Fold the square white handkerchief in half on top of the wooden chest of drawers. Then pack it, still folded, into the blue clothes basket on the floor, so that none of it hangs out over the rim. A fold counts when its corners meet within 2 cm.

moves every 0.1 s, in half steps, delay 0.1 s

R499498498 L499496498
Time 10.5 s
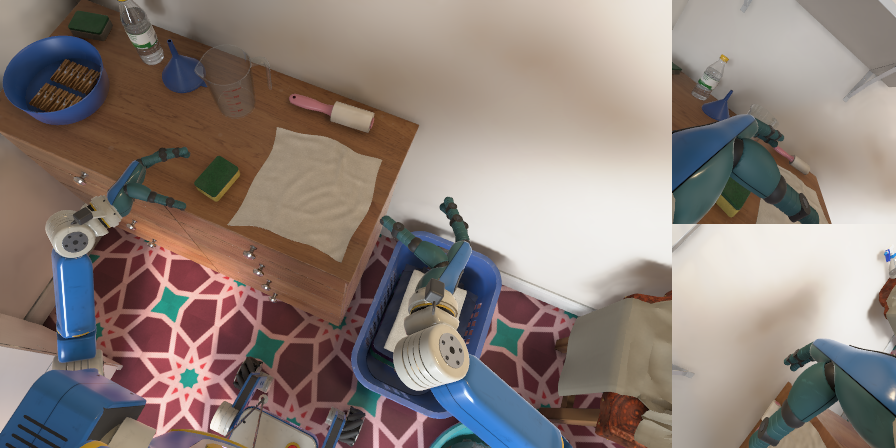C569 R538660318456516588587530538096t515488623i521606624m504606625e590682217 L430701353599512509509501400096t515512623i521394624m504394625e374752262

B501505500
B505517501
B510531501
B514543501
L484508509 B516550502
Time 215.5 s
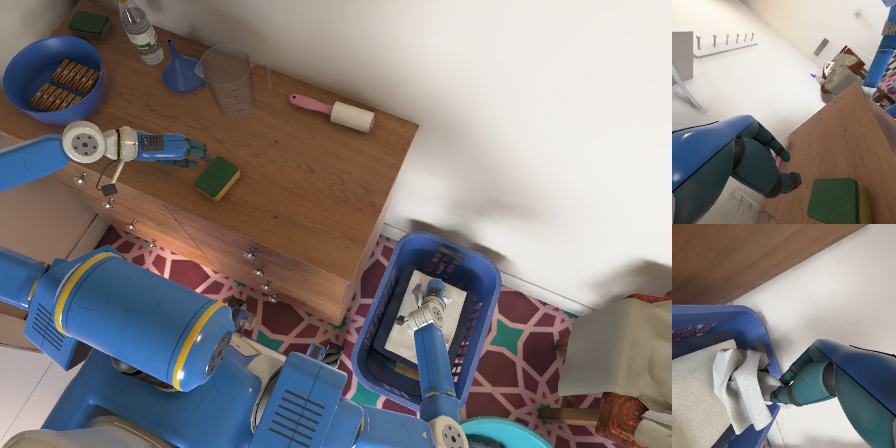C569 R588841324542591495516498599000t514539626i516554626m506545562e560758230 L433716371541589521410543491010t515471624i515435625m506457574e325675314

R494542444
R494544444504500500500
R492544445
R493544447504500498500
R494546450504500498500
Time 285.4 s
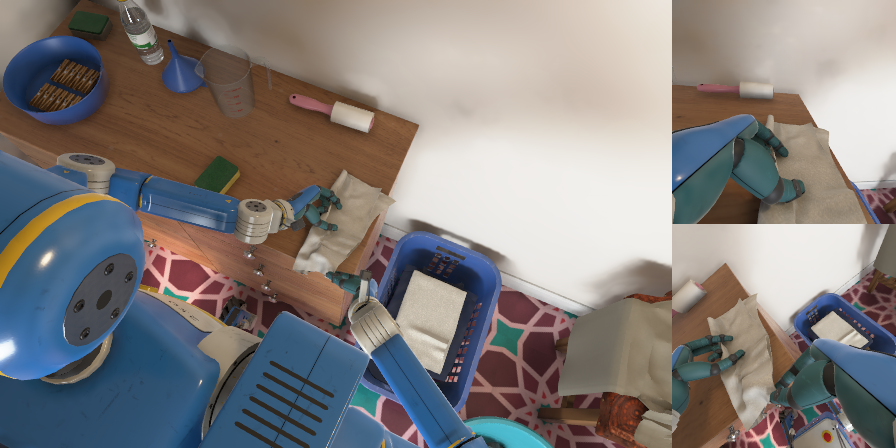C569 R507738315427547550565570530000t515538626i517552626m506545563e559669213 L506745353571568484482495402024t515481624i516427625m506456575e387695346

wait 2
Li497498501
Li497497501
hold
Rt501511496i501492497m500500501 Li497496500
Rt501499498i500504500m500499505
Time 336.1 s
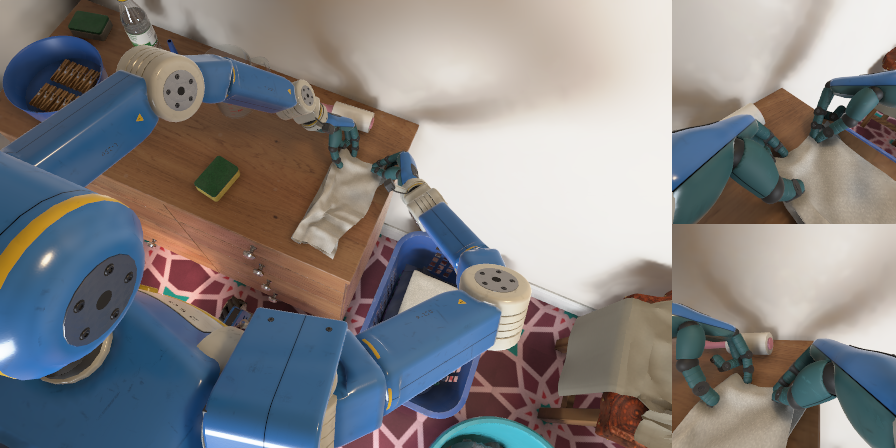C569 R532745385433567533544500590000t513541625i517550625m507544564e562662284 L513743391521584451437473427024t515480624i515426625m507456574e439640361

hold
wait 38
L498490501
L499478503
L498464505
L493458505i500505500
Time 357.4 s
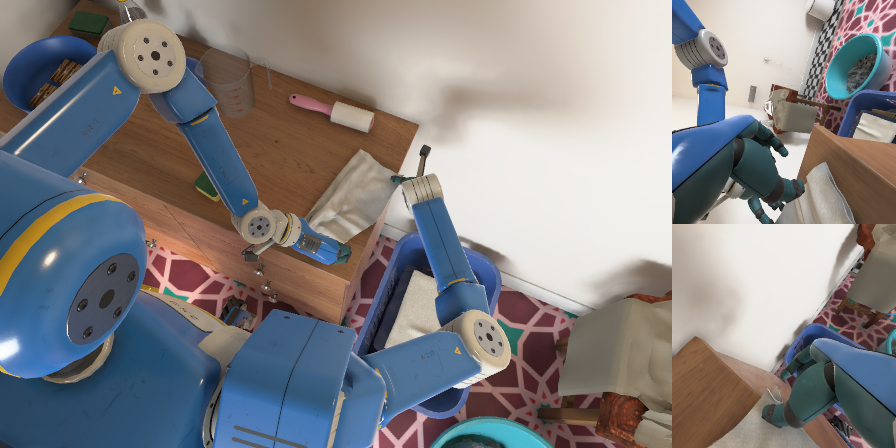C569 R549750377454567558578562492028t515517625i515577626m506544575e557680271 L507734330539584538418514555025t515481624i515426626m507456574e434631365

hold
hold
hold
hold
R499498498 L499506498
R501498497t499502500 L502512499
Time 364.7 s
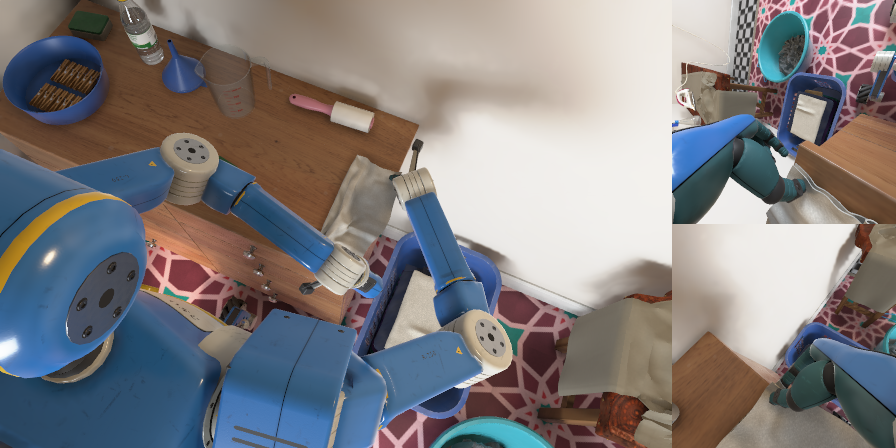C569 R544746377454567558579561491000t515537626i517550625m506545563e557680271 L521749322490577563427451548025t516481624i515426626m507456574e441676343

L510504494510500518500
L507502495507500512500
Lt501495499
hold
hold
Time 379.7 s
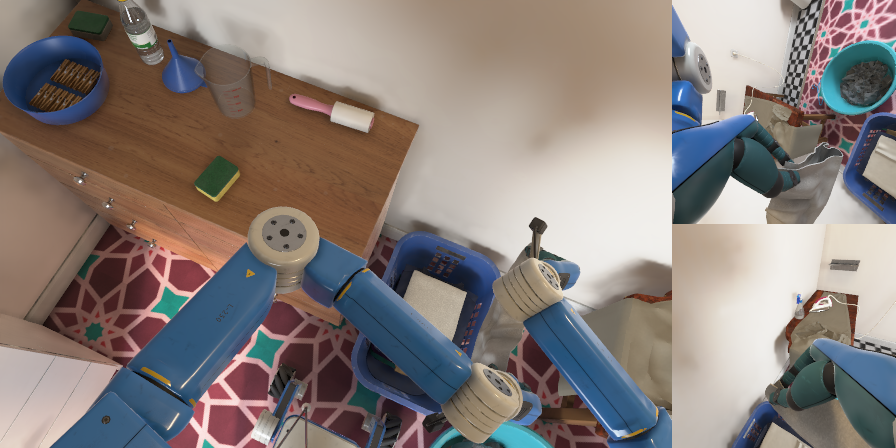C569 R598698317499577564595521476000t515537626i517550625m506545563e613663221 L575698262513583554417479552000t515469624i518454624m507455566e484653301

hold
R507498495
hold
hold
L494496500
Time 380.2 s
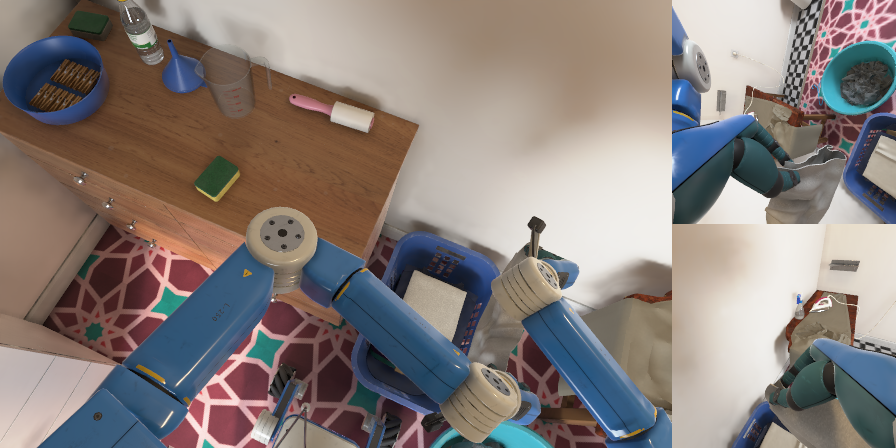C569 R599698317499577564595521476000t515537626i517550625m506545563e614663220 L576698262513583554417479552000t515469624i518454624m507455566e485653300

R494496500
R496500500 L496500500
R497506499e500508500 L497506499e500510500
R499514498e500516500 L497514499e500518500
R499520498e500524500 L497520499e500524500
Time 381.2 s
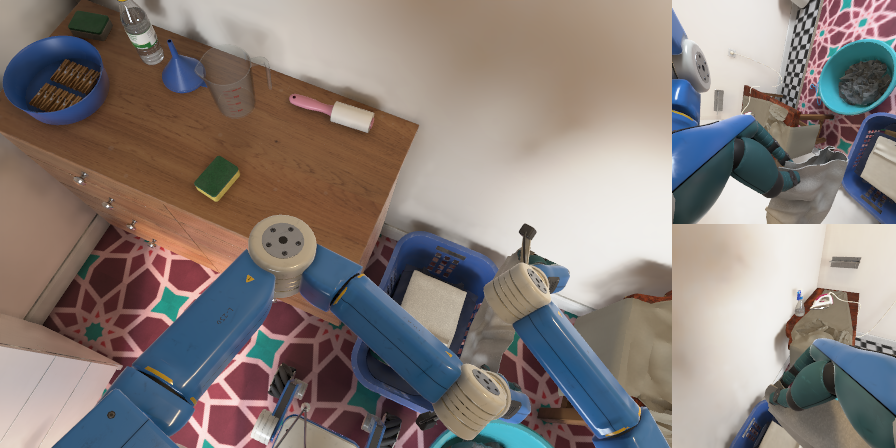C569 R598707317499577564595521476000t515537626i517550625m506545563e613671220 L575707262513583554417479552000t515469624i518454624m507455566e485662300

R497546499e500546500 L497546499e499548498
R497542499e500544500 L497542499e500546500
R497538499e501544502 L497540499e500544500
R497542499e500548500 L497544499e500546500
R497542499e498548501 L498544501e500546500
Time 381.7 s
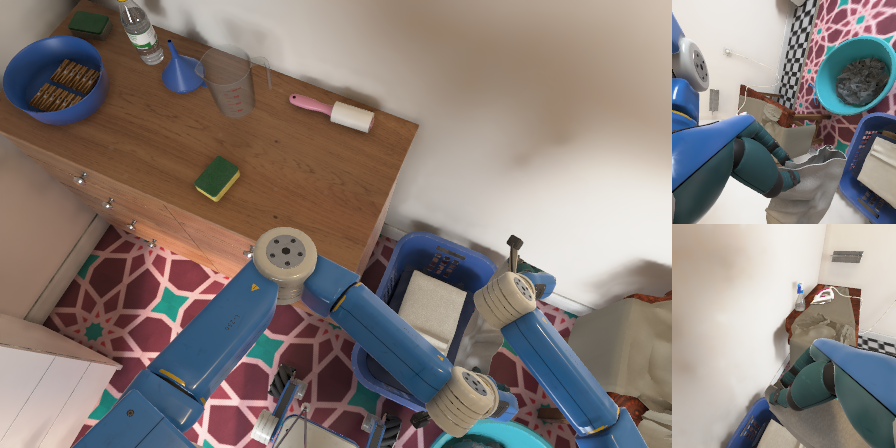C569 R598719317499577563595521476000t515537626i517550625m506545563e613683220 L575719262513583554417479552000t515469624i518454624m507455566e485673300

R497540499e500544500 L498540501e500544500
R497540499e500544500 L497540499e500544500
R497542499e500546500 L497542499e500546500
R497542499e500546500 L497542499e500546500
R497542499e500546500 L497544499e500546500
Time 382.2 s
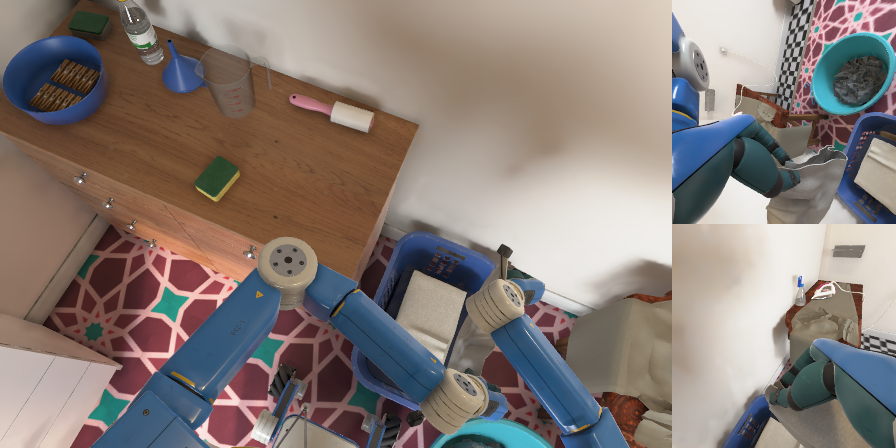C569 R598730317499577564595521476000t515537626i517550625m506545563e613694220 L575731263513583554417479552000t515469624i518454624m507455566e485685300

R497540499e501544502 L497542499e500544500
R497544499e500546500 L497544499e500546500
R497542499e498546501 L497542499e500546500
R497542499e498546501 L497540499e500544500
R497538499e500544500 L497540499e500544500
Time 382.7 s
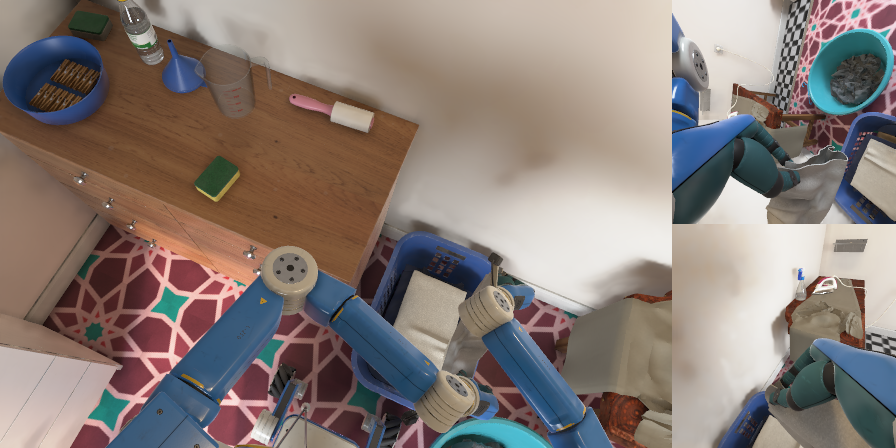C569 R598742317499577563595521476000t515537626i517550625m506545563e613706220 L575742263513583554417479552000t515469624i518454624m507455566e485696300

R497540499e500544500 L497540499e500544500
R497540499e500544500 L497540499e500544500
R497540499e500544500 L497540499e500544500
R497540499e500544500 L497540499e500544500
R497538499e501544502 L497540499e500544500
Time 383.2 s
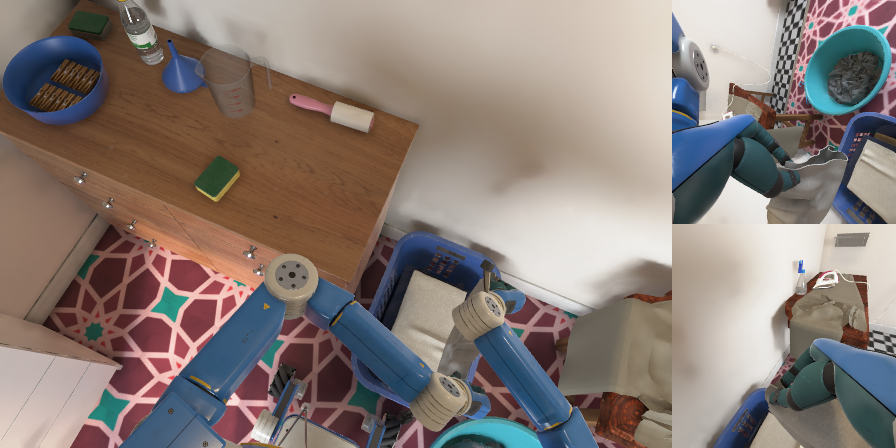C569 R598753317499577564595521476000t515537626i517550625m506545563e613716220 L575753262513583554417479552000t515469624i518454624m507455566e485707300

R497542499e500546500 L497542499e500546500
R497542499e500546500 L497542499e500546500
R498544501e500546500 L497544499e500546500
R498540501e500546500 L499542498e500544500
R497542499e500546500 L500542500e500546500
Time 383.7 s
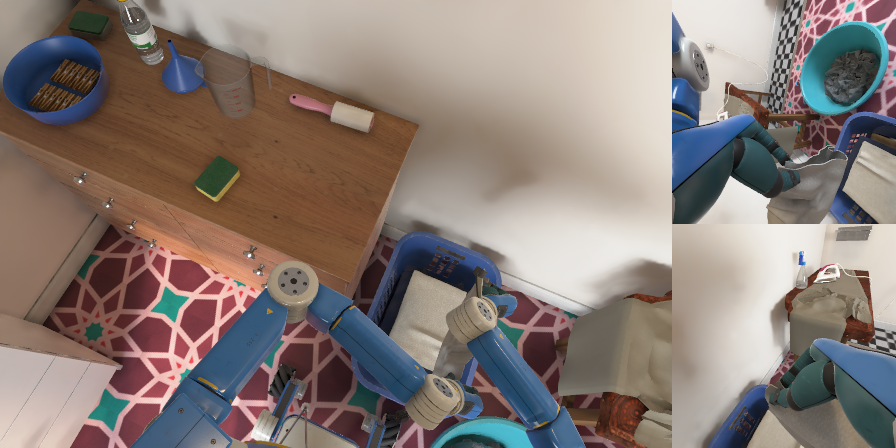C569 R598764317499577564595521476000t515537626i517550625m506545563e613728220 L575764262513583554417479552000t515469624i518454624m507455566e485718300

R499542498e500546500 L498542501e500546500
R499542498e500546500 L497542499e500546500
R497540499e500546500 L497542499e500544500
R497542499e500546500 L497542499e500546500
R497544499e500546500 L497544499e500548500
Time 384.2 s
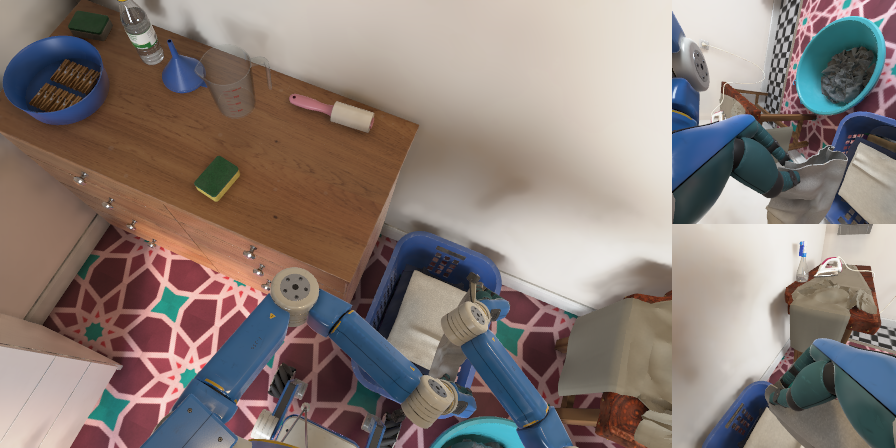C569 R598775317499577564595521476000t515537626i517550625m506545563e613739220 L575776262513583554417479552000t515469624i518454624m507455566e485729300

R498544501e500546500 L497544499e500548500
R498542501e500546500 L499544498e500546500
R497540499e500546500 L499542498e500546500
R499540498e500546500 L498540501e500546500
R499540498e500546500 L498540501e500546500
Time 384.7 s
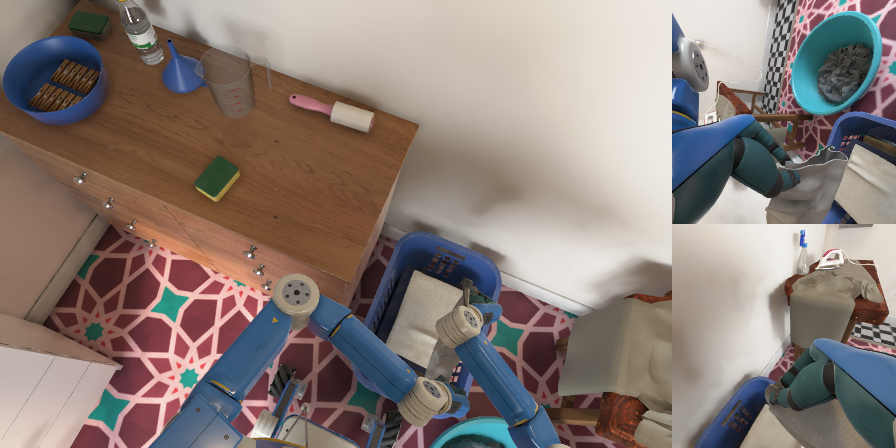C569 R598787317499577564595521476000t515537626i517550625m506545563e613750220 L575787262513583554417479552000t515469624i518454624m507455566e485741300

R499538498e500544500 L497538499e500544500
R497534499e501540502 L497534499e501540502
R497526499e501534502 L499524498e501532502
R498518501e501526502 L497518499e500524500
R500510500e500516500 L497510499
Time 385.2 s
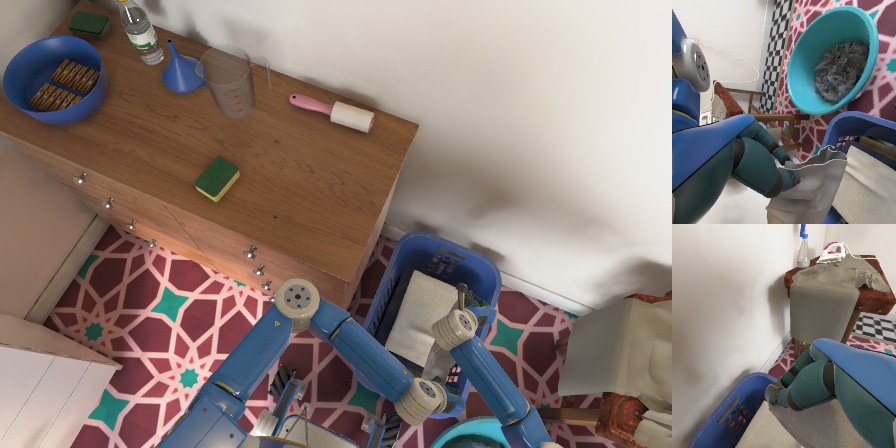C569 R598796317499577564595521476000t515537626i517550625m506545563e614761220 L575797263513583554417479552000t515469624i518454624m507455566e485751300

hold
hold
hold
R497498499
R497502499 L499502498
R497510499e500514500 L499512498e500514500
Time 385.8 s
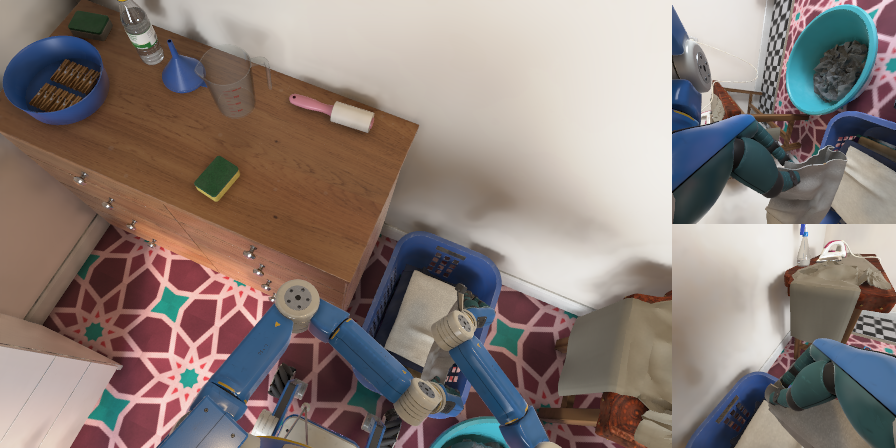C569 R598798317499577564595521476000t515537626i517550625m506545563e614763220 L575798263513583554417479552000t515469624i518454624m507455566e485753300

R497524499e500526500 L499524498e500528500
R499538498e500540500 L498538501e500540500
R500546500e499548498 L498548501e500548500
R500554500e497554499 L498556501e499554498
R498550501e498550501 L497550499e499550498
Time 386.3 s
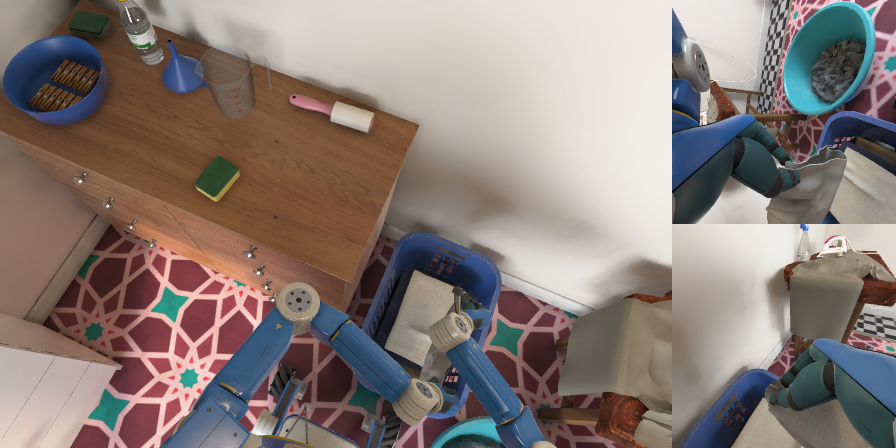C569 R598805317499577563595521476000t515537626i517550625m506545563e614770220 L575806262513583554417479552000t515469624i518454624m507455566e485760300

R497544499e498546501 L497544499e500546500
R497540499e500546500 L499540498e500544500
R497540499e500546500 L500542500e500546500
R498542501e500546500 L500542500e500546500
R498544501e500546500 L497544499e500548500
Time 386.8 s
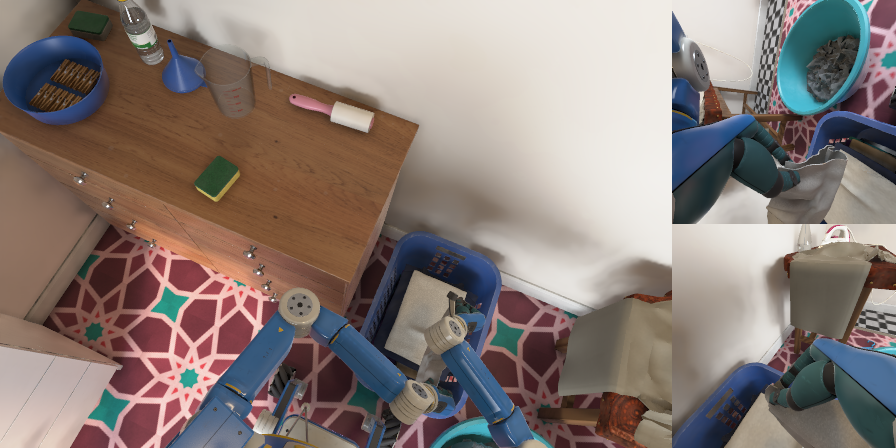C569 R598818317499577564595521476000t515537626i517550625m506545563e613782220 L575818262513583554417479552000t515469624i518454624m507455566e485772300

R497542499e500546500 L497542499e500546500
R499540498e500546500 L497542499e500546500
R499540498e500546500 L498542501e500546500
R500544500e500548500 L498544501e500546500
R498538501e501544502 L500538500e500544500
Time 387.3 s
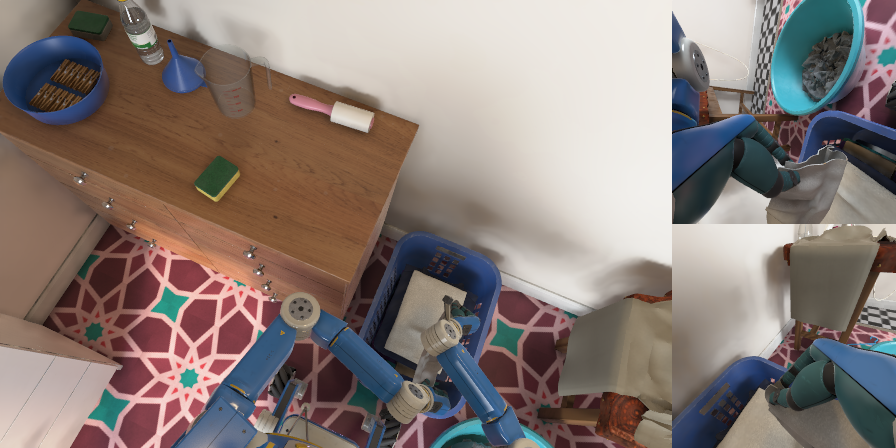C569 R598829317499577564595521476000t515537626i517550625m506545563e613793220 L575829262513583554417479552000t515469624i518454624m507455566e485783300

R498526501e501538502 L499528498e503536501
R497512499 Le501520502
L497502499
hold
hold
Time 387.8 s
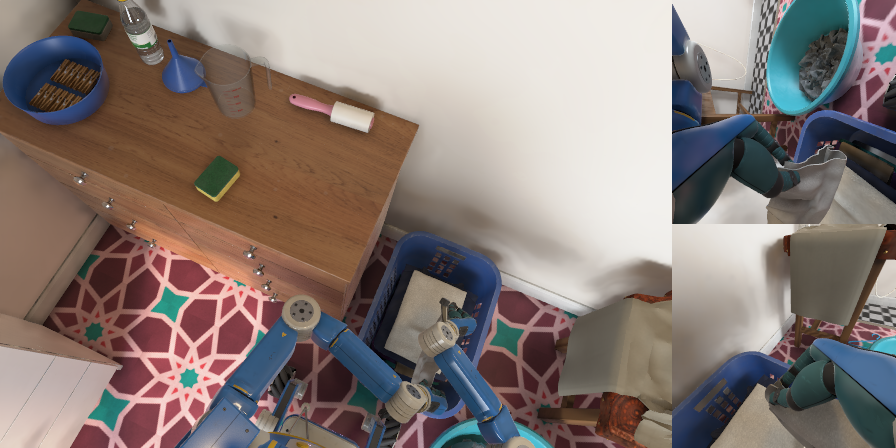C569 R598835317499577564595521476000t515537626i517550625m506545563e614800221 L575836262513583554417479552000t515469624i518454624m507455566e485790300

hold
hold
R497506514 L498506516
R495516535 L495516535
R491526556 L491526556
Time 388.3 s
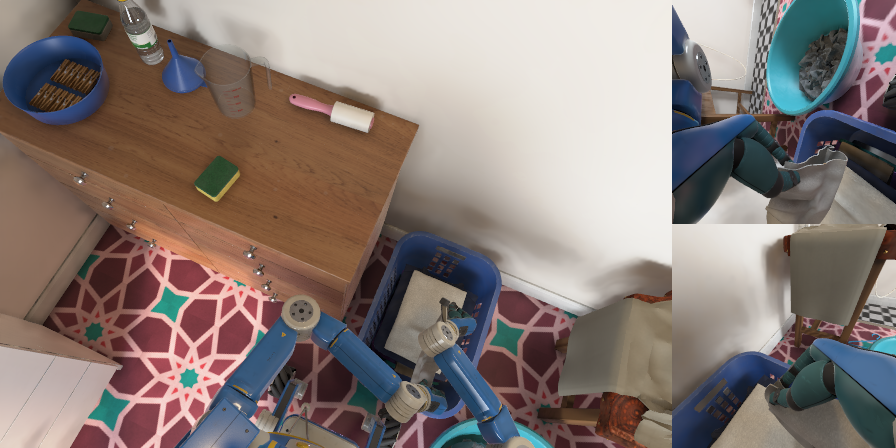C569 R598836317499577564595521476000t515537626i517550625m506545563e613800221 L575836263513583554417479552000t515469624i518454624m507455566e484790301

R489532567 L487532568
R487534574 L486536577
R486538577e454508560 L486538577
R487536579e451504559 L486538577
R488538576e446504559 L487540574499500498500
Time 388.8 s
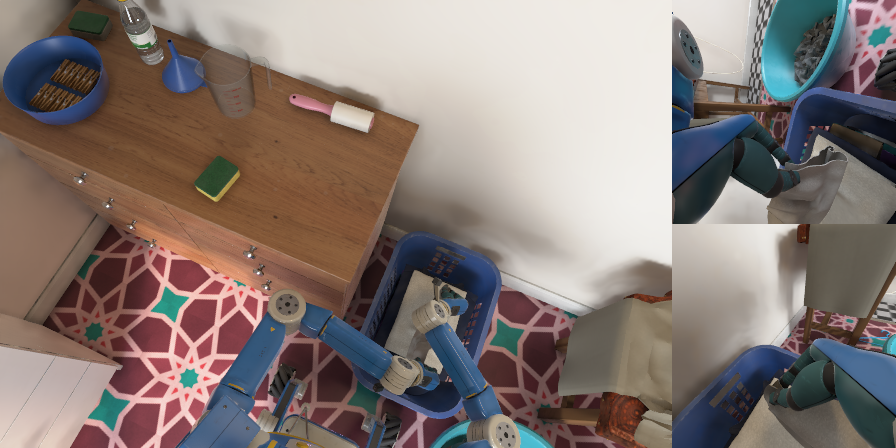C569 R596845334499578563595521476000t515537626i517550625m506545563e604804234 L572845280513583554417479552000t515469624i518454624m507455566e474793305

R493546561e451510544 L493546561
R499552546e458512530 L499552546
R509554522 L507556523
R513552505 L511552506
R515552494 L513552495
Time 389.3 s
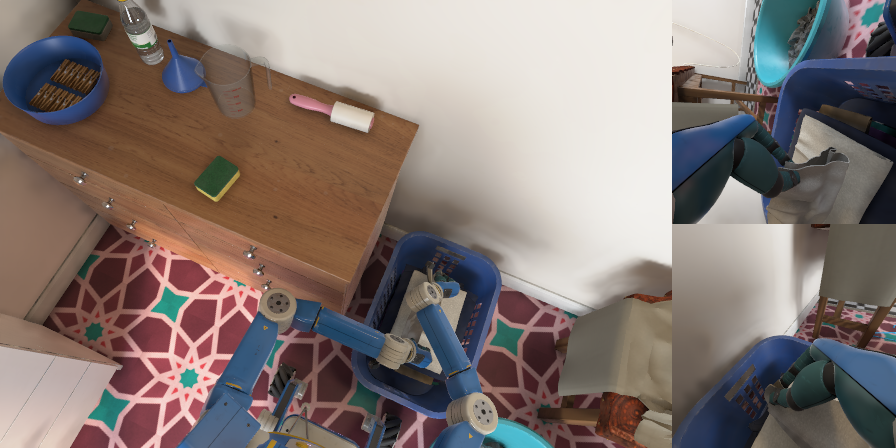C569 R595857348499577563595521476000t515537626i517550625m506545563e593806244 L572857294513583554417479552000t515469624i518454624m507455566e469798305

R516548491503500501500 L517548493503500501500
R518544491502500504500 L520544490
R520540490502500506500 L521540489503500503500
R521538489503500507500 L521538489504500505500
R526534489503500507500 L523536488505500507500
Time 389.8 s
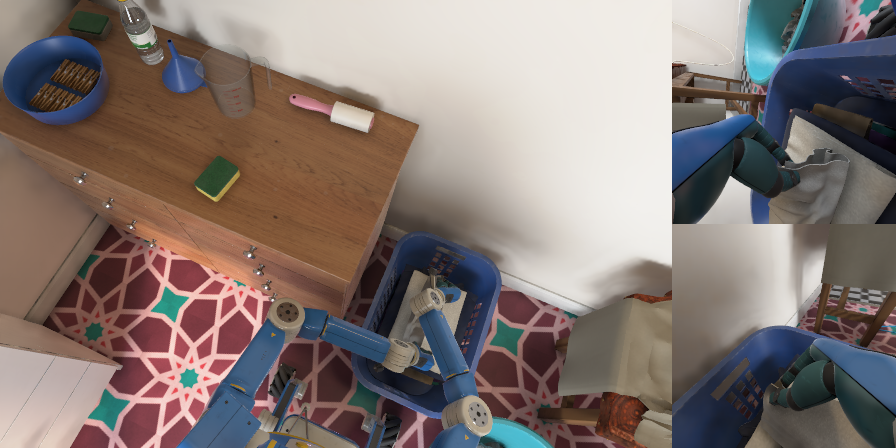C569 R599869346497577564594523476000t515537626i517550625m506545563e592811242 L576870292512583555417478552000t515469624i518454624m507455566e474804300

R527532487502500510500 L525532487505500507500
R525530487502500510500e508504488 L525532487505500507500
R525530487502500510500 L523528488505500507500
R524528490504500509500 L523528488505500507500
R521524489505500511500 L521524489506500508500
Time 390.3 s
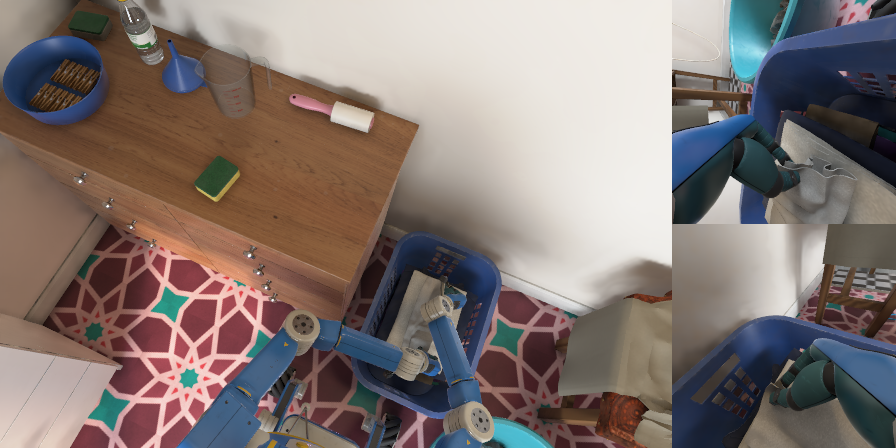C569 R605878344491575566592531477000t515537626i517550625m506545563e593813238 L582879290507581558419470550000t515469624i518454624m507455566e484807293

R520520492503500512500 L520522490506500508500
R518518491502500510500 L518520491505500507500
R516518491502500510500 L516518491505500507500
R516516491504500509500 L514516492505500507500
R515512494503500507500 L512514493505500507500
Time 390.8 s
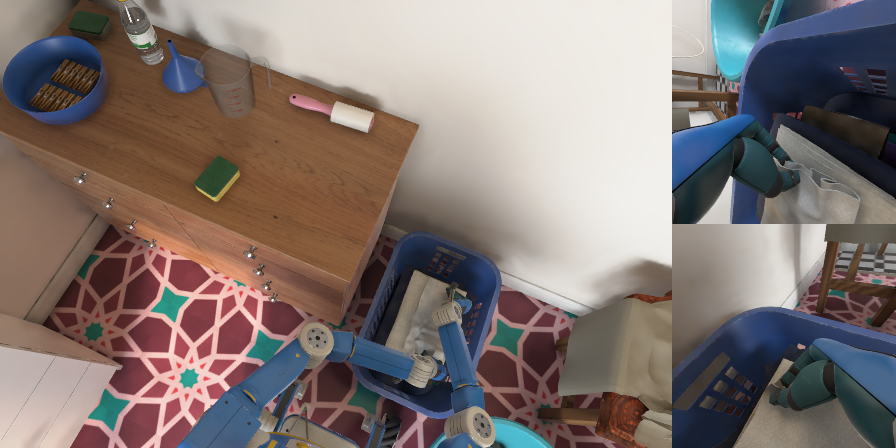C569 R610885341484572567589540478000t515537626i517550625m506545563e594815235 L587885287501579562421463549000t515469624i518454624m507455566e493808285

R507508497
hold
L500496500
R499496498500500500500
hold
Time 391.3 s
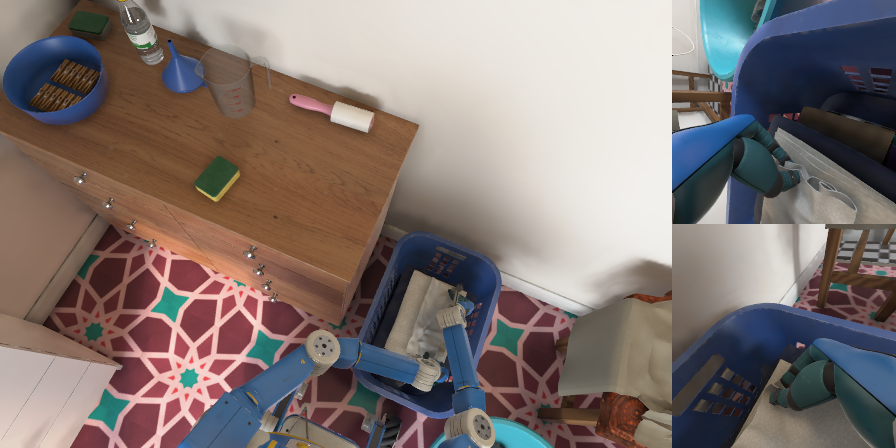C569 R612887341482571568587543478000t515537626i517550625m506545563e594816235 L588887287499577563422459548000t515469624i518454624m507455566e496809281

hold
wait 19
R506490498t502518494i503486494 L505492496i500503499
R510486494t501509497i501496498m500499504 L510486494499500498500t500498500i499496501m500501503
R512484493498500496500t501498498i499508500m500499509 L512484493498500496500t500500501i498487502m500500506
R508486494497500493500t501494498i498516501m500501508 L509486496496500495500t500501501i498483502m500500506
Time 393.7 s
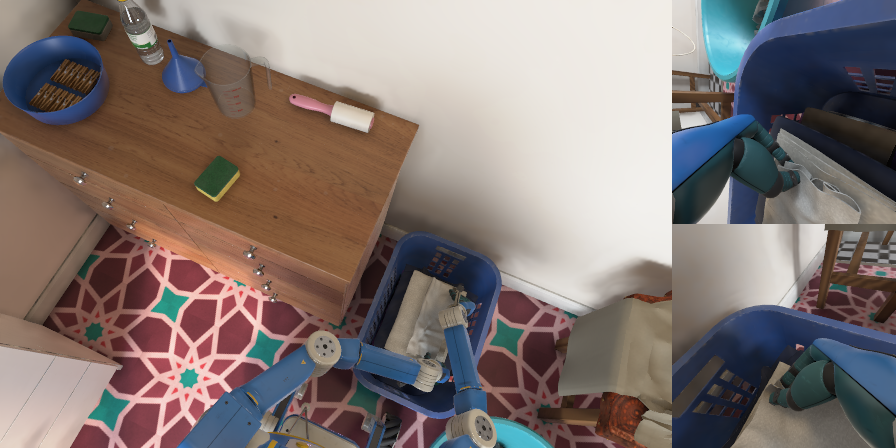C569 R613886340482571568587544478000t514537626i517550625m506544564e595816234 L590886286499578563422460548000t515469624i517454624m507456566e497808280

R506486498499500492500t501492499i499513499m500500506 L506488498495500493500i498485501m500500506
R504488498499500492500t500493500i499509500m500499503 L504488498494500492500i499492500
R505488496498500490500t500497501i500502500m500499503 L504488498496500491500
R503484497498500490500 L504484498496500491500
R500472496497500488500i500499500 L501472497494500492500e492482523
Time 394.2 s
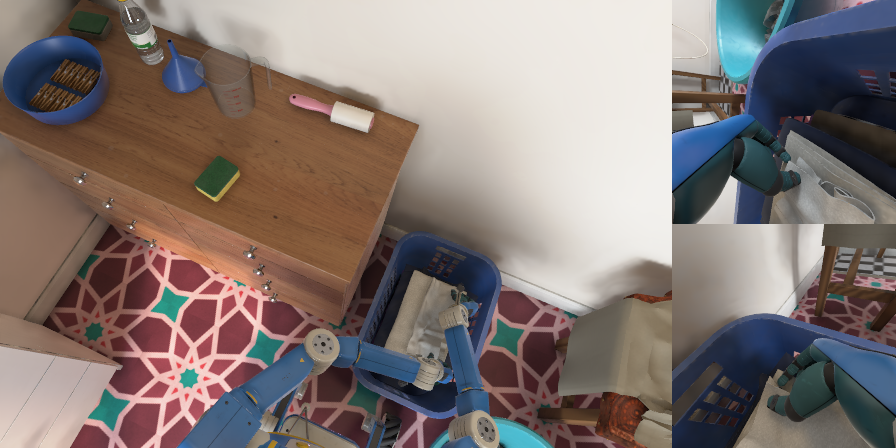C569 R615884339486573567590537478009t515530624i515564625m506543573e596815233 L592884285503580560420466550009t515470625i515437625m507456574e496808282

R498458496497500486500t500501500 L498458496494500490500e490466534
R496446495496500484500 L495446493494500490500e484466539
R493440494496500484500e519476499 L491442495494500490500e478476535
R491444495497500486500 L492446497494500492500
R494454496497500488500 L495454498495500493500
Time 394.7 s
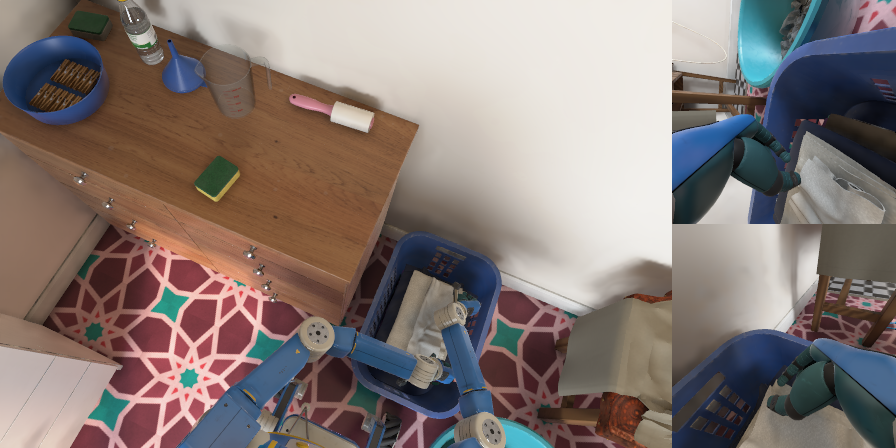C569 R615874338495576565594526477008t515530625i516564625m506543574e600812232 L592874284510582556418475551009t515470625i515437625m507456574e492802290

R497472497 L497472497
L499488498499500498500
hold
R498496501
hold
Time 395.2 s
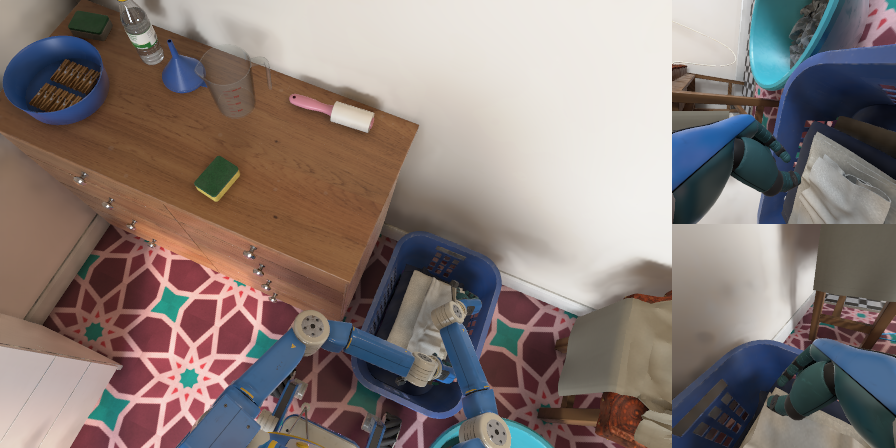C569 R615868338499577564595521476008t515530625i516564625m506543574e602809232 L591869284513583554417479552009t515470625i515437625m507456574e490801293

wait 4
R499494492501498497500t500488500i500512500 L486488497499500498500t500511500i500489500
R498490484500498496500t500484500i500516500 L470478495498500496500t500516500i500484500
R497486473500498496500 L454468493498498494500
R498484468500498496500 L444462491500498494500
R498484464500496494500 L439460488499496492500
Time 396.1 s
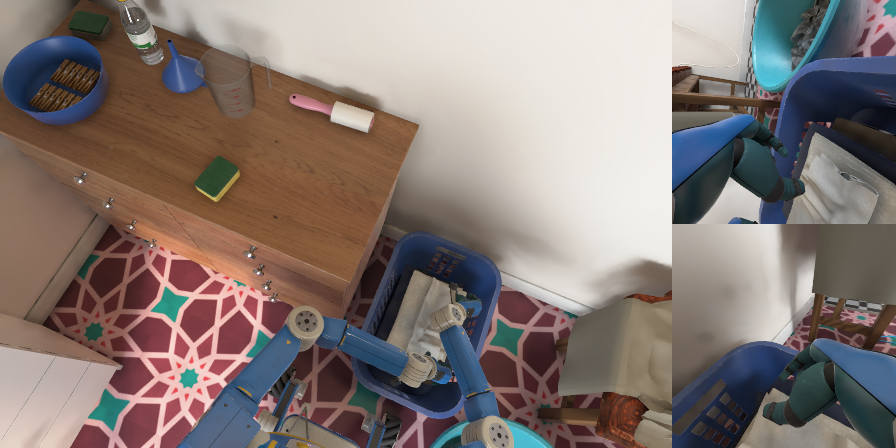C569 R614867335500577564596519478028t515517625i516577625m506544575e603809230 L586865283514583554416481551028t515483625i515423625m507456574e485800296

R498482464501496493500 L437458489499496492500
R496484465501496493500 L437460489498496494500
R498484464501496493500e521490472 L439458488498498494500
R498484464500496494500 L439458488498498494500
R496484465500496494500 L442462490498498494500
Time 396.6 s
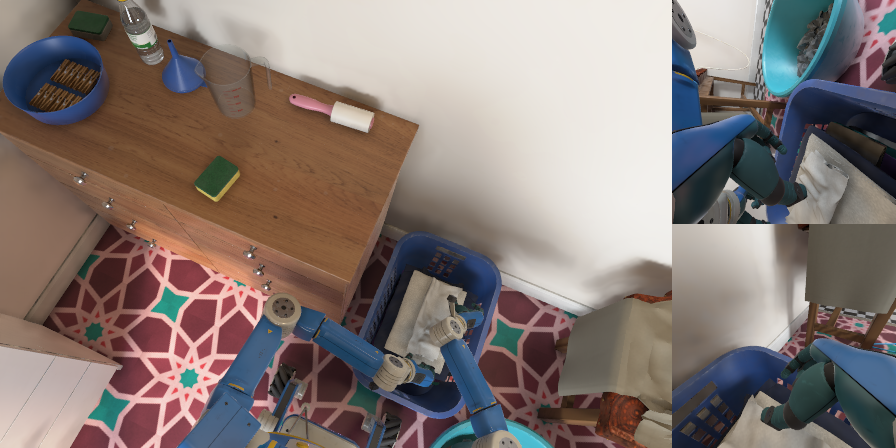C569 R614864326502576565597514481032t515514625i516579625m506544575e609809221 L571856280518583553414487550033t515486625i515421625m507456574e470800304

R497486471 L450468490498498494500
R499488481501498497500 L463474494500498496500
R500492489 L479484496
hold
hold
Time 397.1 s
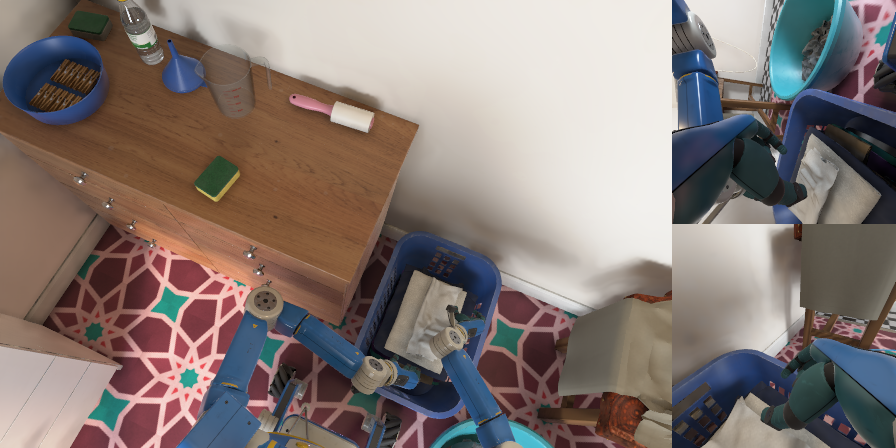C569 R614861320503576565598511483032t515514625i516579625m506544575e612807216 L561849278521582553413491548033t515486625i515421625m507456574e460799307

hold
R497484488499500498500t500488500i500511500 L489486500499498498500t500511500i500489500
R498466475500498496500t500485500i500515500 L479474502499496498500t500515500i500485500
R500446459500496496500 L465458504500494496500e471480514
R503432449500496494500e532462457 L454446504502492495500
R503422438500496494500e534450451 L447438507501490493500
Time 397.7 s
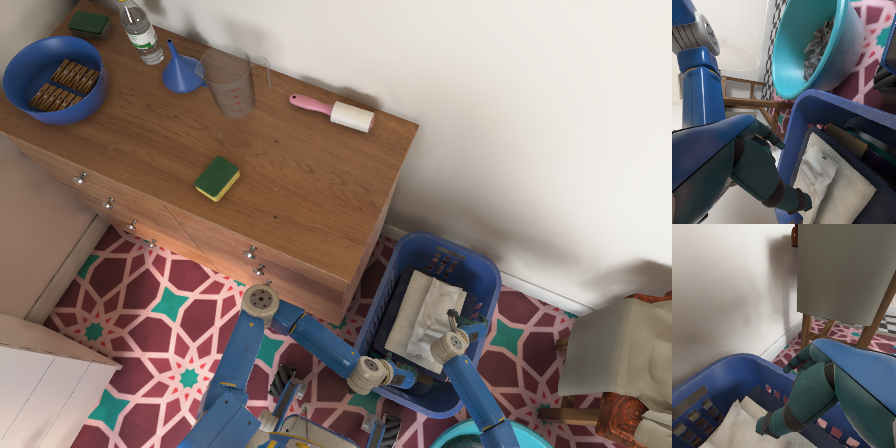C569 R614857317504576565598509484049t515503625i515591625m506544575e615805212 L558846278521582553412492547049t515497625i515409626m507456574e457798309

R503416434498496494500 L442432507501488493500
R502414432498496494500 L442432507501488493500
R502416432500496494500 L444434506502488495500
R501418435500496494500 L449436508502490495500
R502426441498496494500e516438450 L454442508502490495500
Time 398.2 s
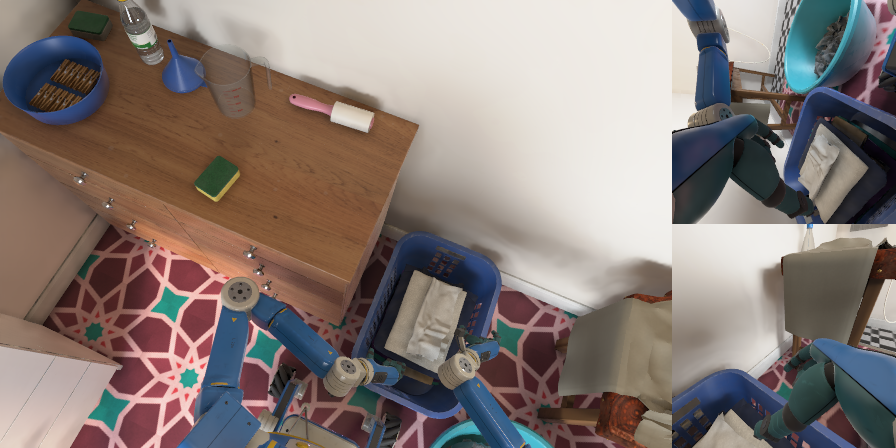C569 R615836299505576565599504487055t515499625i516594625m506544575e623791198 L543829280521580556407498538055t515501625i515406625m507456574e445791312

R501442456498496494500e511446463 L461454505502492495500
R500458470 L468468502
R499476483 L482480499502498499500
hold
L497496499500498500500
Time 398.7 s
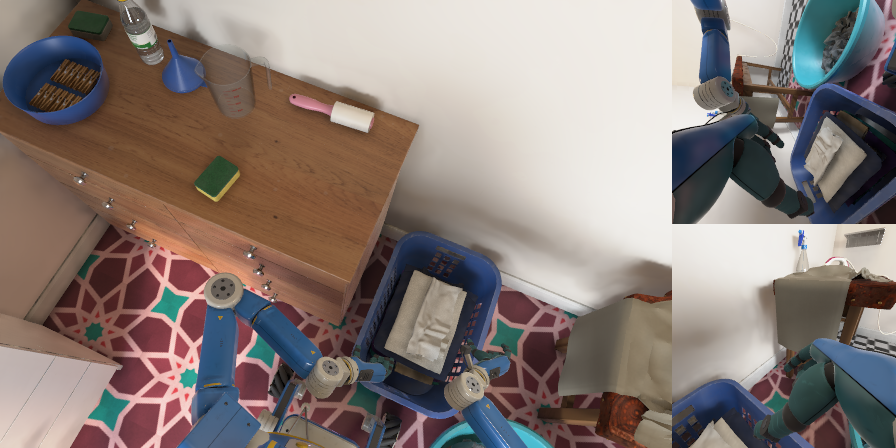C569 R615824289507576564599500490055t515499625i516594625m506544575e625780189 L535819281520579558406500533055t515501625i515406625m507456574e438786313

L498498501
hold
hold
hold
hold
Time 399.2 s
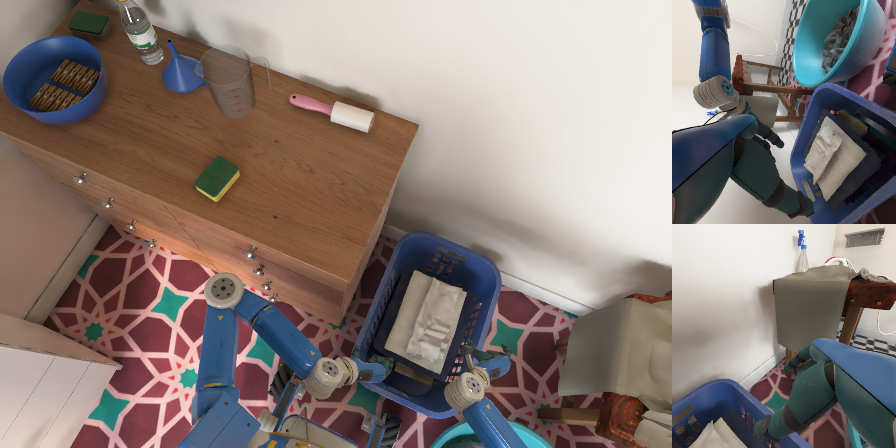C569 R615824289506577564599500490055t515499625i516594625m506544575e625780188 L535819281520579558405500532055t515501625i515406625m507456574e438786313

hold
hold
hold
hold
hold
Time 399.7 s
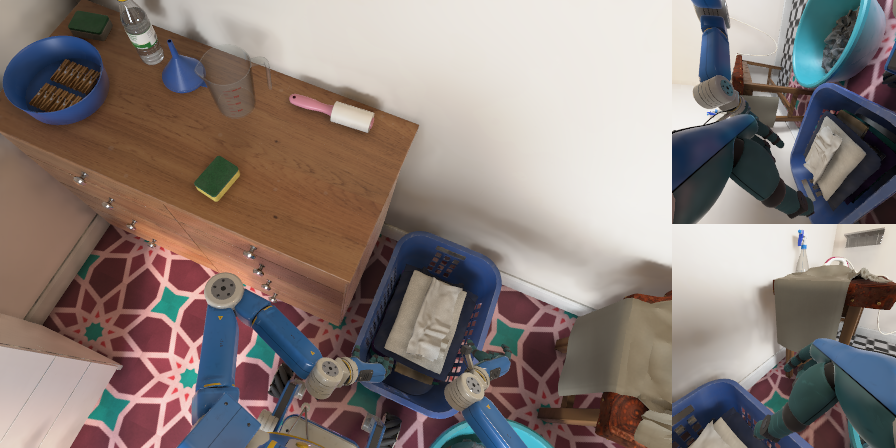C569 R615824289506577564599500490055t515499625i516594625m506544575e625780188 L535819281520579558405500532055t515501625i515406625m507456574e438786313

done
